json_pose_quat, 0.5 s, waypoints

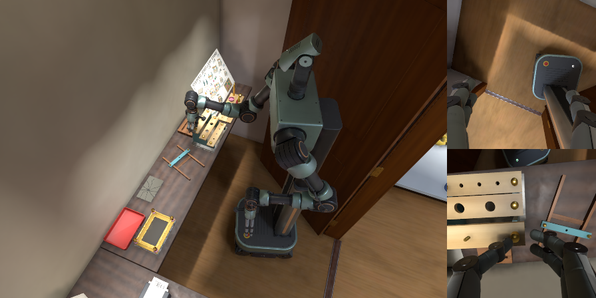R 526 -238 178, 0 0 -100, 35 94 0, 24, tips 0 -21 146, 12 20 147, -12 20 147. L 187 282 73, 0 9 -100, 3 -100 -9, 126, tips 0 75 145, 12 -74 147, -12 -74 147. Base. Camera 292 873 1513, 3 -59 -81, -100 -7 1
{"right": {"position": [0.526, -0.238, 0.178], "rotation": [0.002, -0.176, -0.984, 0.000], "gripper": 0.024, "thumb": [0.000, -0.021, 0.146], "index": [0.012, 0.020, 0.147], "middle": [-0.012, 0.020, 0.147]}, "left": {"position": [0.187, 0.282, 0.073], "rotation": [0.046, -0.999, -0.013, 0.000], "gripper": 0.126, "thumb": [0.000, 0.075, 0.145], "index": [0.012, -0.074, 0.147], "middle": [-0.012, -0.074, 0.147]}, "base": [0.000, 0.000, 0.000]}

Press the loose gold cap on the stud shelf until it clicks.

{"right": {"position": [0.529, -0.228, 0.177], "rotation": [0.002, -0.176, -0.984, 0.001]}}
